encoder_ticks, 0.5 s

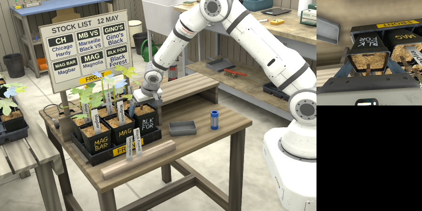R joints 31 43 99 -33 15 55, 609 -362 134, 30 -34 -89, 82 58 5, 99. Torso joints 561. Base. Camera 445 947 822, 7 -89 -45, -100 -4 -7
2397,2534,3170,1678,2220,2669,99,561,0,0,2048

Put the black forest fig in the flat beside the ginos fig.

2396,2547,3169,1643,2212,2705,110,561,0,0,2048
